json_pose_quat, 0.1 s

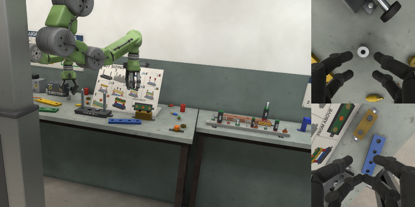R 435 -329 186, 0 0 -100, -80 -59 0, 33, tips 18 -24 146, 18 24 146, -18 4 146, -18 -7 146. L 598 149 56, 0 0 -100, 66 -75 0, 34, tips 18 25 147, 18 -25 146, -18 -25 147, -18 25 147. Base. Camera -789 -708 499, 94 19 -30, 22 -97 7
{"right": {"position": [0.435, -0.329, 0.186], "rotation": [0.001, 0.893, -0.451, 0.000], "gripper": 0.033, "thumb": [0.018, -0.024, 0.146], "index": [0.018, 0.024, 0.146], "middle": [-0.018, 0.004, 0.146], "ring": [-0.018, -0.007, 0.146]}, "left": {"position": [0.598, 0.149, 0.056], "rotation": [0.000, -0.936, -0.351, 0.002], "gripper": 0.034, "thumb": [0.018, 0.025, 0.147], "index": [0.018, -0.025, 0.146], "middle": [-0.018, -0.025, 0.147], "ring": [-0.018, 0.025, 0.147]}, "base": [0.000, 0.000, 0.000]}

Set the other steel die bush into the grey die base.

{"right": {"position": [0.435, -0.329, 0.187], "thumb": [0.018, -0.025, 0.146], "index": [0.018, 0.025, 0.147], "middle": [-0.018, -0.009, 0.139], "ring": [-0.018, 0.007, 0.139]}, "left": {"position": [0.597, 0.148, 0.039], "rotation": [0.000, -0.937, -0.350, 0.002]}}
